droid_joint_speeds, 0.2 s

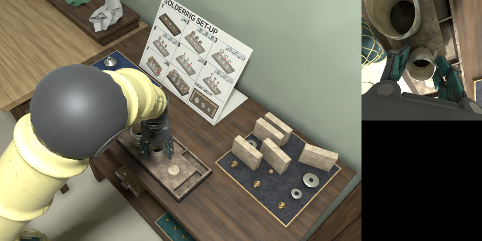R joints 150 24 9 121 -43 -39 -10, 625 -281 61, 0 0 -100, 67 -75 0, 60. Torso joints 505. Camera 199 -687 977, 49 36 -79, 60 -80 0

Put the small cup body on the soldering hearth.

[0.09, 0.02, 0.02, 0.01, 0.05, -0.09, -0.03, 0.46, 0.000]
